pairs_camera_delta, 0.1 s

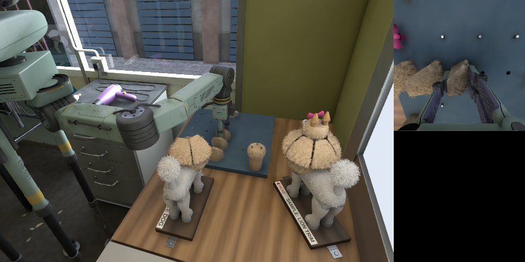R 102 11 994, 7 82 57, 32 -56 76, 35. Base. Camera 631, -7 -82 -57

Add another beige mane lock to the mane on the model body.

position x=+0 y=-4 z=-3 grip=-4 | base forward=+0 left=+0 turn_left=+0.0
